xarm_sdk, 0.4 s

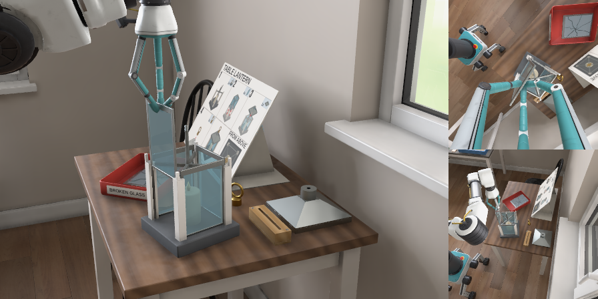R 350 -483 309, 0 0 -100, 29 -96 0, 0, tips 0 -9 198, 4 3 199, -4 3 198. Base. Camera -696 -254 605, 89 -31 -35, -33 -94 -1
arm.set_servo_cartesian([350.4, -483.1, 309.1, -180.0, 0.1, 16.6])
arm.set_gripper_position(1)
arm.move_thumb(0.0, -9.0, 198.5)
arm.move_index(4.1, 3.0, 198.8)
arm.move_middle(-4.3, 3.0, 198.4)
base.move(0.0, 0.0, 0.0)

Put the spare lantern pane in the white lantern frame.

arm.set_servo_cartesian([350.6, -484.2, 281.0, -180.0, 0.1, 16.6])
arm.set_gripper_position(32)
arm.move_thumb(0.0, 3.4, 193.4)
arm.move_index(-11.2, -6.5, 191.5)
arm.move_middle(10.9, -6.5, 191.1)
base.move(-0.1, -0.1, 0.0)
